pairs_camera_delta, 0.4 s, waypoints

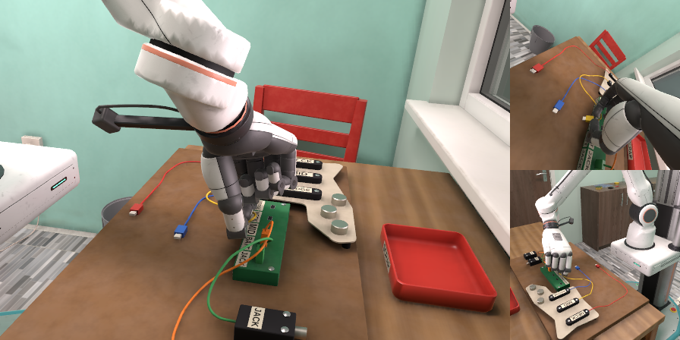R -12 81 591, 13 91 39, 21 -41 89, 0, tips 24 53 155, 26 81 157, 9 62 95, -14 58 85, -31 58 77. Base. Camera 1106, 6 -92 -40

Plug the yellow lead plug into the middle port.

position x=-2 y=+0 z=-2 rotation rx=+1.1 ry=-2.5 rz=+5.9 grip=+1 thumb thumb_x=+0 thumb_y=-3 thumb_z=+0 index index_x=-1 index_y=+3 index_z=+0 middle middle_x=+0 middle_y=+0 middle_z=+10 ring ring_x=+0 ring_y=-1 ring_z=+9 little little_x=+1 little_y=-3 little_z=+6 | base forward=+0 left=+0 turn_left=+0.0
